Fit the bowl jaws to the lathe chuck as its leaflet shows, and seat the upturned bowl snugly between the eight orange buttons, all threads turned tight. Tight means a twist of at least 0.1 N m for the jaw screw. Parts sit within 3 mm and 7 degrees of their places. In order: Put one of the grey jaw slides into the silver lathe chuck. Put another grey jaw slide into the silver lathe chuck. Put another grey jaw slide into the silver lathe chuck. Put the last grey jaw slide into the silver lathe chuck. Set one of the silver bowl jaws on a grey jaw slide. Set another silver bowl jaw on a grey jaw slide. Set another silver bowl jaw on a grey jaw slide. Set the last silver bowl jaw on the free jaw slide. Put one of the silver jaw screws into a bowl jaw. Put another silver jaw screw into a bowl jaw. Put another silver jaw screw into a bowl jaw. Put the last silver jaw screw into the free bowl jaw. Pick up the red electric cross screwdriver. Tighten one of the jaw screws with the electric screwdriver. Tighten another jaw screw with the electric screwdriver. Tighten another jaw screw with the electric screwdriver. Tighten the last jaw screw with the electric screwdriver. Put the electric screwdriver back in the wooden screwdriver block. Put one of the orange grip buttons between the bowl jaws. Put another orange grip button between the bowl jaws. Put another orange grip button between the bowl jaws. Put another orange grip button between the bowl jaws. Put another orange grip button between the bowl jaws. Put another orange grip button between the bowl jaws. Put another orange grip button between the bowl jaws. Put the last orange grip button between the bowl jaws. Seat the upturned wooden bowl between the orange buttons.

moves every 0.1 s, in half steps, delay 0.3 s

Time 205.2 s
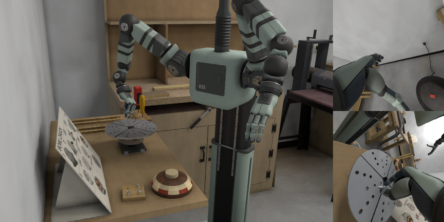C518 R453626612482596479575500434001t513528604i513547605m505537558r492535551e458516622 L563582451500600500553500585081t513531588i518390590m504389590r489389588e567493523

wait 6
R504498499
hold
R504498499
hold
hold
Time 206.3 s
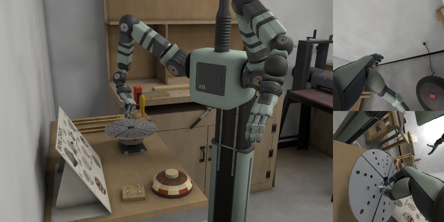C518 R453627611482596479575500433001t513528604i513547605m505537558r492535551e457517622 L563582451500600500553500585081t513531588i518390590m504389590r489389588e567493523

R506502501502500498500
R507506504503500496500
R507508504503500495500
R507506504503500495500
hold
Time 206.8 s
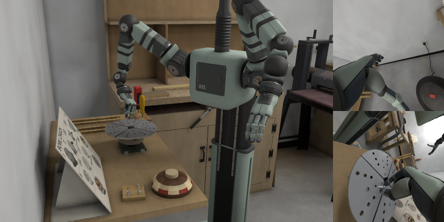C518 R454627611482596480575500433001t513528604i513547605m505537558r492535551e457517622 L563582451500600500553500585081t513531588i518390590m504389590r489389588e567493523

R504500501
hold
hold
hold
hold
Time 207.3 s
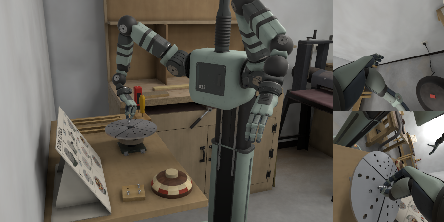C518 R455629612485597482575499433001t513528604i513547605m505537558r492535551e456518622 L563582451500600500553500585081t513531588i518390590m504389590r489389588e567493523

hold
R502500502
R501500504
hold
R502500500
R503502496
R503502496
R503502496
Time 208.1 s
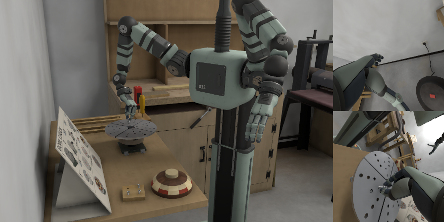C518 R455629613485597482575499433001t513528604i513547605m505537558r492535551e456519622 L563582451500600500553500585081t513531588i518390590m504389590r489389588e567493523

R503502496
hold
R505500497
hold
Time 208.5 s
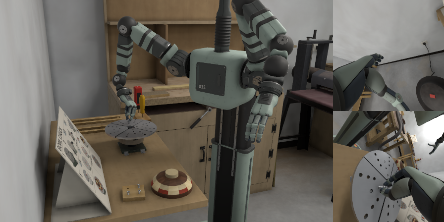C518 R455630612485597482575499433001t513528604i513547605m505537558r492535551e456519622 L563583451500600500553500585081t513531588i518390590m504389590r489389588e567493523

R502500500
hold
hold
hold
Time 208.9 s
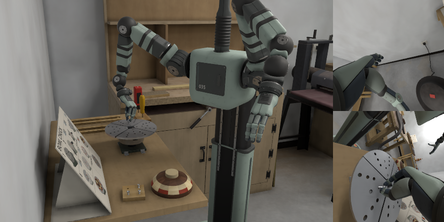C518 R455630611485597482575499433001t513528604i513547605m505537558r492535551e455519622 L563582451500600500553500585081t513531588i518390590m504389590r489389588e567493523

hold
R504500503
R504504503
R502504500
R502502500
R502502500
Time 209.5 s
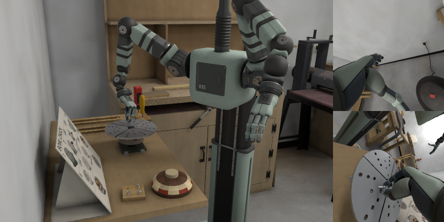C518 R455630612485597482575499433001t513528604i513547605m505537558r492535551e455519622 L563582451500600500553500585081t513531588i518390590m504389590r489389588e567493523

hold
R504500499
hold
R506498501
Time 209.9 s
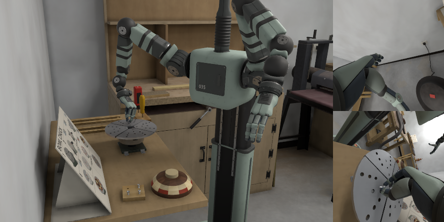C518 R455632612485597482575499433001t513528604i513547605m505537558r492535551e455520622 L563582451500600500553500585081t513531588i518390590m504389590r489389588e567493523

R504500503
R501500504
R500500502
R500498498
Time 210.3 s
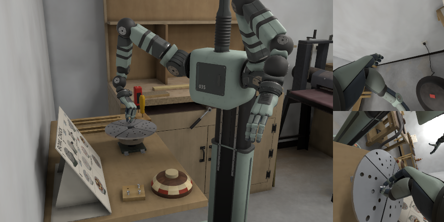C518 R455632612485597482575499433001t513528604i513547605m505537558r492535551e455520622 L563582451500600500553500585081t513531588i518390590m504389590r489389588e567493523

R502500498
hold
R504502501
R504502501
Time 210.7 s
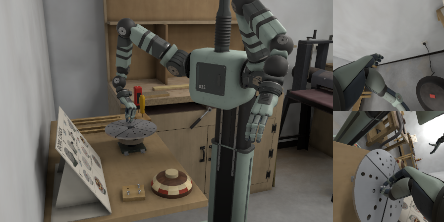C518 R454632612485597482575499433001t513528604i513547605m505537558r492535551e455521622 L563582451500600500553500585081t513531588i518390590m504389590r489389588e567493523

hold
hold
hold
hold
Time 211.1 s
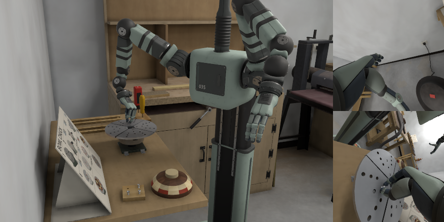C518 R455633612485597482575499433001t513528604i513547605m505537558r492535551e454521623 L563582451500600500553500585081t513531588i518390590m504389590r489389588e567493523

hold
Rt500502500i500499500
Rt500499500i500499500
Ri500501500
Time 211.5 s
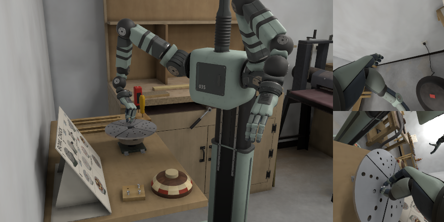C518 R455633612485597482575499433001t513528604i513547605m505537558r492535551e454521623 L563582451500600500553500585081t513531588i518390590m504389590r489389588e567493523

Rt500499500
Rt500499500i500501500
Rt500499500i500502500
Rt500496500i499505500
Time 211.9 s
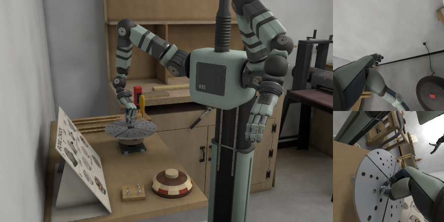C518 R455633612485597482575499433003t513527604i513548605m505537558r492535551e454521623 L563582451500600500553500585081t513531588i518390590m504389590r489389588e567493523

hold
Ri499505500m500500502r500500502
Rt500499500i500504500m500499503r500499503
Rr500499504
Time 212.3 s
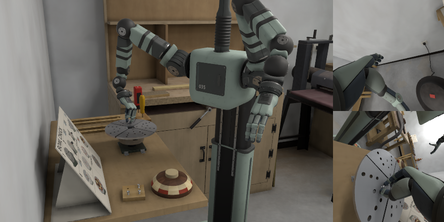C518 R455633612485597482575499433007t513524604i513551605m505537558r492535551e454521623 L563582451500600500553500585081t513531588i518390590m504389590r489389588e567493523

Rm500500502
Rm500500502
hold
Rm500500501
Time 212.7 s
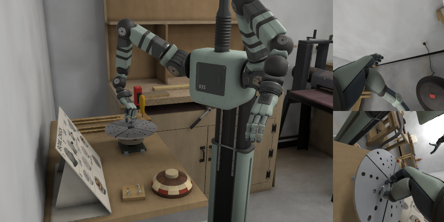C518 R455633612485597482575499433010t513523604i513556605m505536560r492534554e454521623 L563582451500600500553500585081t513531588i518390590m504389590r489389588e567493523

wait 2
R504494499
R502490498
R502482498
R501476496t500499500
R496476481500506500500
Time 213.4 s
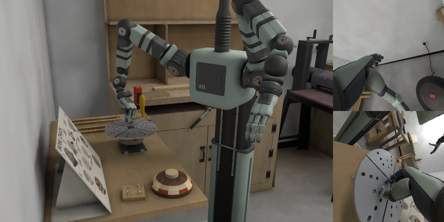C518 R455632612485597482575499433011t513523604i513556605m505536562r492534555e454521622 L563582451500600500553500585081t513531588i518390590m504389590r489389588e567493523

R490478461500512500500i500501500
R482484439500516500500
R477492422500522500500
R475500405500526502500
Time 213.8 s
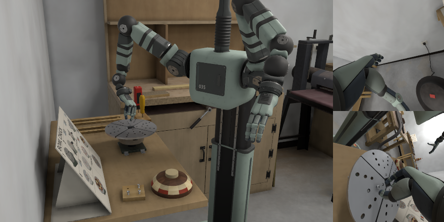C518 R454628610485597482573499432011t513522604i513556605m505536562r492534555e457517621 L563582451500600500553500585081t513531588i518390590m504389590r489389588e567493523

R475504393500530502500
R480506390500532502500
R484506390500532502500
R490508390500532502500
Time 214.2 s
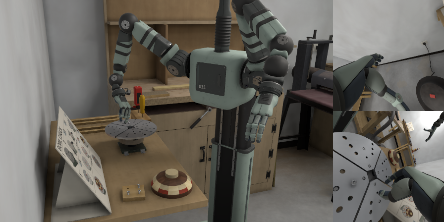C518 R448626593482597485561499421012t512522604i513557605m505536562r492534555e458515617 L563583451500600500553500585081t513531588i518390590m504389590r489389588e567493523

R496512389500532502500
R503516388500534502500
R508520389500534502500
R515522389500536502500
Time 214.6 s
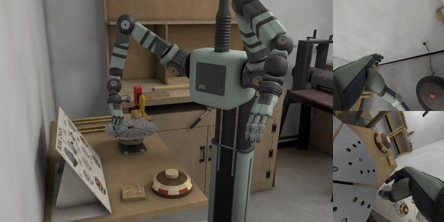C518 R444628568478597490540500408012t512522604i513557605m505536562r492534555e456517608 L563582451500600500553500585081t513531588i518390590m504389590r489389588e567493523

R522524392499536504500
R532526396499538504500
R541526400500538502500e546522395
R550524406500538502500
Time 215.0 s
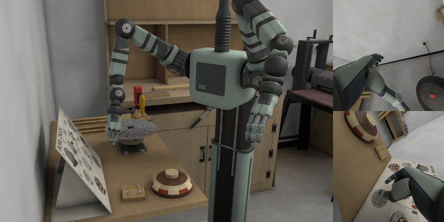C518 R444633543476597497514500401012t512522604i513557605m505536562r492534555e457520590 L563583451500600500553500585081t513531588i518390590m504389590r489389588e567493523

R557524414500540502500
R565526423500540502500
R569526431500540502500
R567524444500536502500e562552435
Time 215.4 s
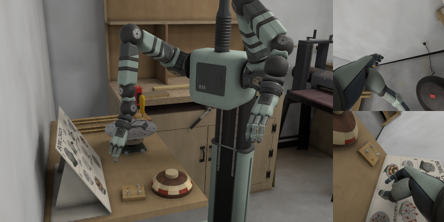C518 R453639520474597504485500401012t512522604i513557605m505536562r492534555e467525566 L563583451500600500553500585081t513531588i518390590m504389590r489389588e567493523

R557520461500530502500e535552458
R540514475502522500500e517544475
R525508489502512500500e509526487
R511502498500506500500e504518493
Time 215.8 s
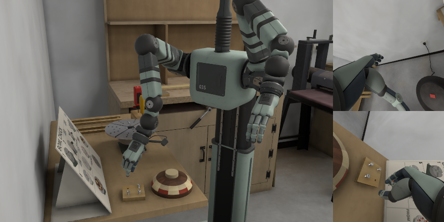C518 R467645504476596511458500409012t512522604i513557605m505536562r492534555e483534548 L563583450500600500553500585081t513531588i518390590m504389590r489389588e567493523

hold
hold
R500500502
hold
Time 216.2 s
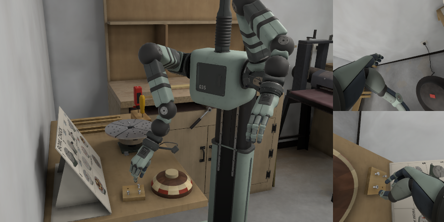C518 R474647500477596515448501415012t512522604i513557605m505536562r492534555e485541545 L563583450500600500553500585081t513531588i518390590m504389590r489389588e567493523

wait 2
R501498504
hold
R499504504
R499514504500500502500e490520500
R499522504e482534500
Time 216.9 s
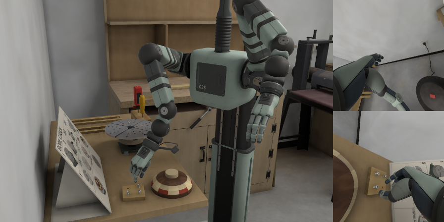C518 R474647500477596515448501415012t512522604i513557605m505536562r492534555e485541545 L563583450500600500553500585081t513531588i518390590m504389590r489389588e567493523

R499526504e486534499
R499522504
R499516504
R502508502
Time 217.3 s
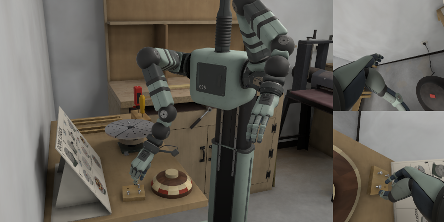C518 R474652501477596515447500415012t512522604i513557605m505536562r492534555e483546545 L563583450500600500553500585081t513531588i518390590m504389590r489389588e567493523

hold
hold
Rt500501500i500498500
Rt500504500i500495500
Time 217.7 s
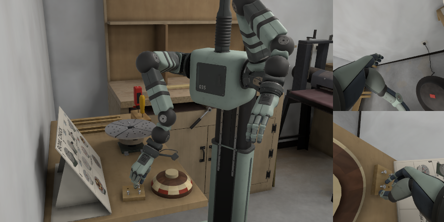C518 R474654501476596515448500415012t512522604i513557605m505536562r492534555e483548544 L563583450500600500553500585081t513531588i518390590m504389590r489389588e567493523

hold
Rt500504500i500495500
Rt500503500i500495500
Rt500503500i500495500
Rt500503500i501495500
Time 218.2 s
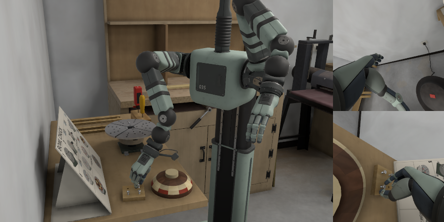C518 R474654501476596515448500415007t513525604i513553605m505536562r492534555e483548544 L563583450500600500553500585081t513531588i518390590m504389590r489389588e567493523

Rt500504500i501494500
Rt500502500i500497499
Rt500503499i500495498m500500498r500500499
Rt501506499i501495498r500500498
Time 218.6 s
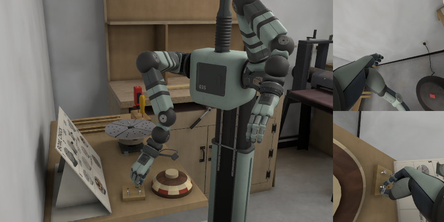C518 R474654501476596515448500415002t513527604i513548606m505536562r492534555e483548544 L563583450500600500553500585081t513531588i518390590m504389590r489389588e567493523

Rt501507498i501493498m500500497
Rr500500498
hold
Rm500501498r500501498
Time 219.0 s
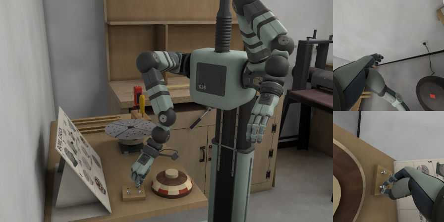C518 R474654501476596515448500415001t513528605i513547606m506536560r492534553e483548544 L563583450500600500553500585081t513531588i518390590m504389590r489389588e567493523

hold
hold
R499500504
R497500505
hold
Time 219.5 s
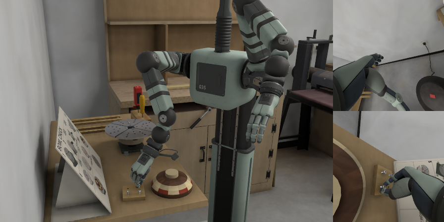C518 R474654501476596515448500415001t513528604i513547606m506537557r492535551e483548544 L563583450500600500553500585081t513531588i518390590m504389590r489389588e567493523

hold
hold
R502488502
R502476502
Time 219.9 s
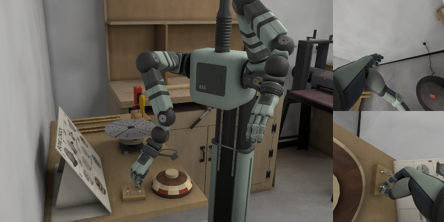C518 R473654501476596515448500415001t513528604i513547606m506537557r492535551e483548544 L563583450500600500553500585081t513531588i518390590m504389590r489389588e567493523

R500472502
R499474504
R499484504
hold
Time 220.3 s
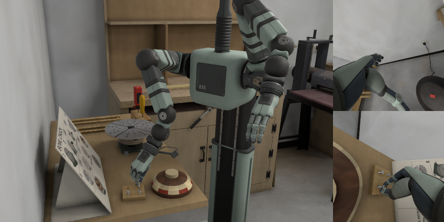C518 R473651501476596515448500415001t513528604i513547606m506537557r492535551e483546545 L563583450500600500553500585081t513531588i518390590m504389590r489389588e567493523

hold
hold
hold
hold
hold
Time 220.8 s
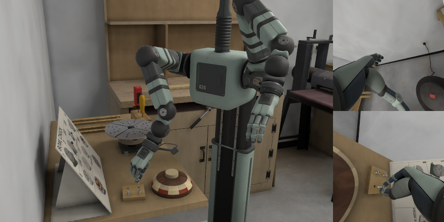C518 R473649501476596515448500415001t513528604i513547606m506537557r492535551e482543546 L563583450500600500553500585081t513531588i518390590m504389590r489389588e567493523

R502496502
R499492504
R496488509498506500500
R492482519498512500500
R486476536500524500500
R479472553500536500500
R473470574500548500500
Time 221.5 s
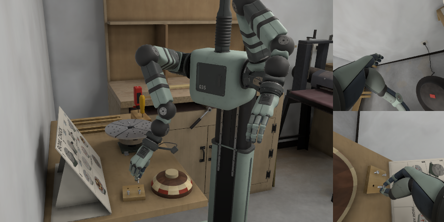C518 R473647502477596515445500417001t513528604i513547606m506537557r492535551e482541546 L563583450500600500553500585081t513531588i518390590m504389590r489389588e567493523

R468468587502558500500
R470468594502564500500
R471466600500568502500e495472515
R477466603500566502500e503460517
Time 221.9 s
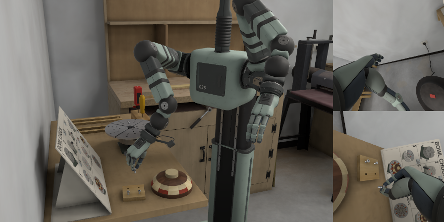C518 R468641515483596521422500437001t513528604i513547606m506537557r492535551e479537549 L563583450500600500553500585081t513531588i518390590m504389590r489389588e567493523

R481466604502566500500e502458521
R486468605502566500500e501456525
R491468604502566500500e487462532
R495470605502568500500
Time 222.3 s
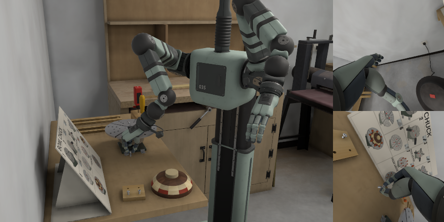C518 R463634535493596526403499477001t513528604i513547606m506537557r492535551e479531552 L563583450500600500553500585081t513531588i518390590m504389590r489389588e567493523

R499474606500568500500
R505482605500566500500
R510486600500566498500
R515492597500566498500
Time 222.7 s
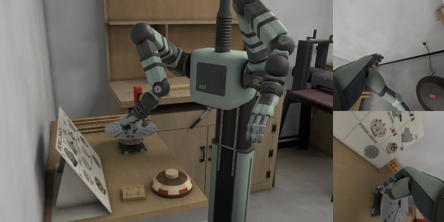C518 R461627557507596526404499528001t513528604i513547606m506537557r492535551e475523560 L563583450500600500553500585081t513531588i518390590m504389590r489389588e567493523

R519496596502566500500
R522498592502564500500
R523498584500562500500e455508589
R522502572500554500500
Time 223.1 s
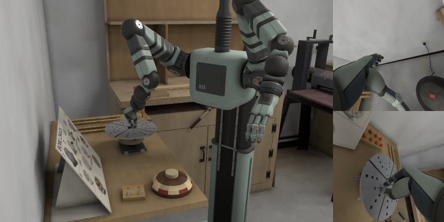C518 R464624582520596518434500576001t513528604i513547606m506537557r492535551e462520578 L563583451500600500553500585081t513531588i518390590m504389590r489389588e567493523

R521506557500544500500
R517508538500530500500
R510508522500518500500
R504506509502508500500
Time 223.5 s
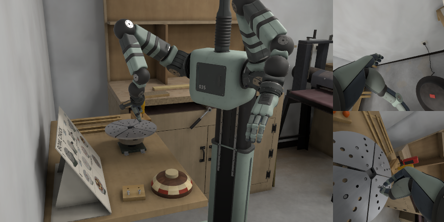C518 R469625599526596507474500596001t513528604i513547606m506537557r492535551e454522596 L563582451500600500553500585081t513531588i518390590m504389590r489389588e567493523

R502504502
hold
hold
hold
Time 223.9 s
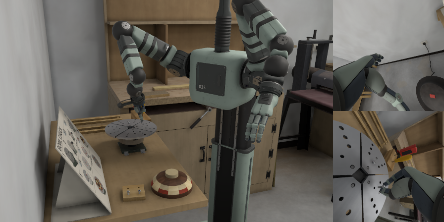C518 R471627603527596504486500599001t513528604i513547606m506537557r492535551e453523600 L563582451500600500553500585081t513531588i518390590m504389590r489389588e567493523

hold
hold
hold
hold
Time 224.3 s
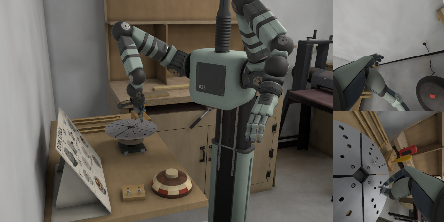C518 R471627603527596505486499599001t513528604i513547606m506537557r492535551e453523599 L563583451500600500553500585081t513531588i518390590m504389590r489389588e567493523

hold
R504500501
hold
R504498501
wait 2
R502500500
hold
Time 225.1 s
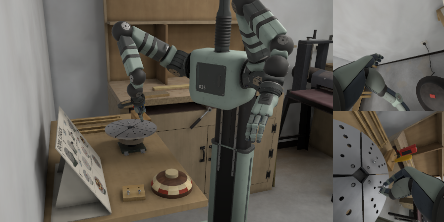C518 R471627603527596505485499599001t513528604i513547606m506537557r492535551e453523599 L563583451500600500553500585081t513531588i518390590m504389590r489389588e567493523

R502502498499500504500
R505506497499500506500
R505508497501500506500
R503506496501500506500
R502504498
hold
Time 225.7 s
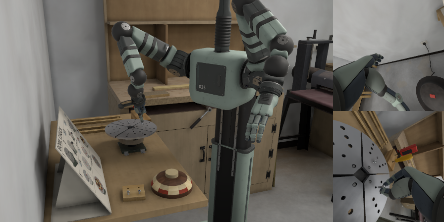C518 R471628602524597504486499599001t513528604i513547606m506537557r492535551e452524597 L563583451500600500553500585081t513531588i518390590m504389590r489389588e567493523

hold
hold
R502498500
hold
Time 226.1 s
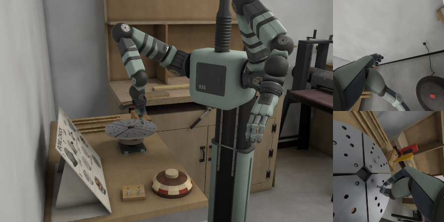C518 R471629602522597505486498599001t513528604i513547606m506537557r492535551e452525596 L563583451500600500553500585081t513531588i518390590m504389590r489389588e567493523

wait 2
R500500500
R498500500
R500500500
R502502500
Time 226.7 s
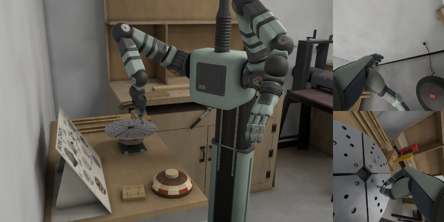C518 R471629602522597505486499599001t513528604i513547606m506537557r492535551e452525596 L563583451500600500553500585081t513531588i518390590m504389590r489389588e567493523

R504502503
R503502505
R503502505
R504502503
